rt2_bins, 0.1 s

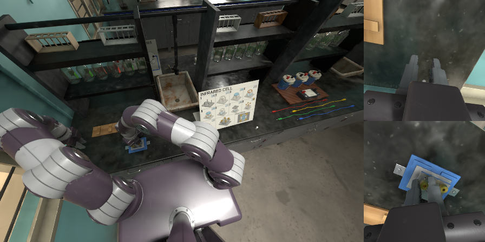R 357 180 66, 1 1 -100, -59 80 0, 15. L 409 487 112, -1 -1 -100, -100 -2 1, 24. Base. Camera 10 -13 786, 52 -13 -84, -24 -97 0

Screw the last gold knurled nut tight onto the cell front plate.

0 128 128 126 128 128 128 228 128 128 128 128 128 128 190 128 128 128
